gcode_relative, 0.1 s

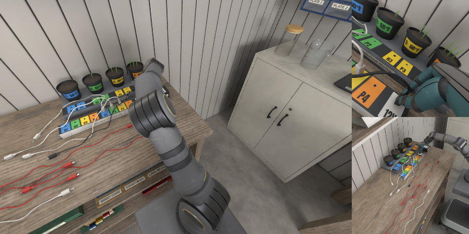R 620 -25 66, 1 24 -97, 100 0 1, 0, tips 14 30 105, 15 45 106, 6 37 55. Base. Head -30 49. Camera 4 119 571, 57 -34 -75, -51 -86 0

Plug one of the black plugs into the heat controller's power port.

G91 G1 X0.2 Y-0.1 Z4.5
